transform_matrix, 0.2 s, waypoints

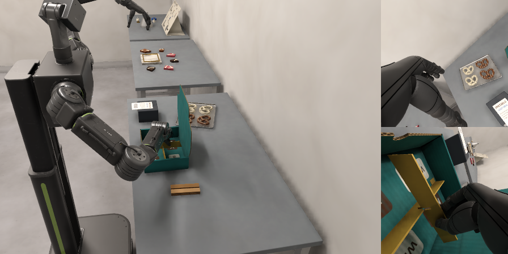R 449 6 56, 40 11 -91, -12 99 7, 0, tips 13 33 104, 20 45 105, 6 44 105, -9 36 47, -18 35 42. L 348 397 509, 0 0 -100, -100 0 0, 81, tips 13 10 103, 18 -89 104, 3 -90 105, -11 -90 102, -24 -88 86. Base. Camera 322 -1228 945, 16 83 -54, 99 -17 3
right matrix: -0.908 -0.118 0.402 0.449 -0.080 0.990 0.112 0.006 -0.412 0.070 -0.909 0.056; gripper: 0.000; thumb: 0.013 0.033 0.104; index: 0.020 0.045 0.105; middle: 0.006 0.044 0.105; ring: -0.009 0.036 0.047; little: -0.018 0.035 0.042
left matrix: 0.000 -1.000 -0.003 0.348 -1.000 0.000 -0.002 0.397 0.002 0.003 -1.000 0.509; gripper: 0.081; thumb: 0.013 0.010 0.103; index: 0.018 -0.089 0.104; middle: 0.003 -0.090 0.105; ring: -0.011 -0.090 0.102; little: -0.024 -0.088 0.086
base: 0.000 0.000 0.000

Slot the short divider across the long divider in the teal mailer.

right matrix: -0.908 -0.117 0.403 0.450 -0.079 0.991 0.109 0.006 -0.412 0.067 -0.909 0.035; thumb: 0.013 0.044 0.101; index: 0.019 0.040 0.103; middle: 0.005 0.037 0.102; ring: -0.009 0.035 0.047
left matrix: 0.000 -1.000 -0.002 0.348 -1.000 0.000 -0.003 0.397 0.003 0.002 -1.000 0.509
